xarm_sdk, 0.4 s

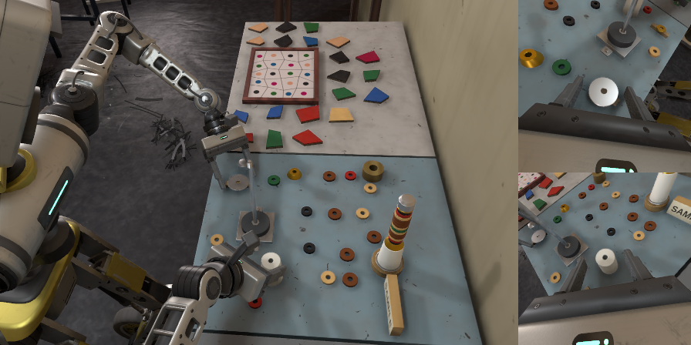R 453 23 91, 41 64 -64, 84 -54 0, 67. L 354 293 23, 41 -65 -64, -84 -54 1, 75. Base. Camera 535 -427 848, -12 66 -74, 99 11 -5
right.set_servo_cartesian([453.4, 23.1, 91.4, 180.0, -49.9, 57.3])
right.set_gripper_position(521)
left.set_servo_cartesian([353.7, 293.2, 23.2, 179.5, -49.9, -57.0])
left.set_gripper_position(578)
base.move(0.0, 0.0, 0.0)

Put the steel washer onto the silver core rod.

right.set_servo_cartesian([453.4, 23.0, 91.4, 180.0, -50.0, 57.3])
left.set_servo_cartesian([353.6, 292.8, 21.9, 179.5, -49.8, -56.7])
base.move(-0.1, 0.0, 0.0)
